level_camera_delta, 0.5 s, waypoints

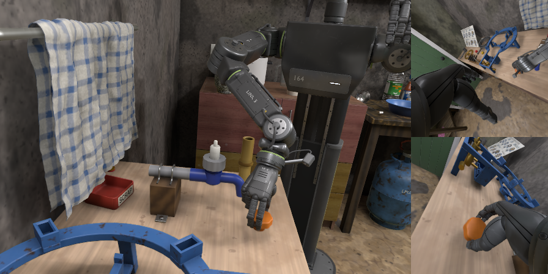R 149 404 558, 0 100 1, -51 1 -86, 48, tips 13 7 105, 21 67 105, 5 67 105, -8 36 47, -19 35 43. L 394 9 658, 0 100 0, 49 0 87, 81, tips 13 10 103, 18 -89 104, 3 -89 105, -11 -90 102, -24 -88 86. Base. Camera 1315, 2 36 93, 100 -6 0

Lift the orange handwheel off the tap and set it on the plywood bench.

R501537499499500500485t502529495i498485497m500485496r500500500l500499501 L500500500500500500500 B500500500
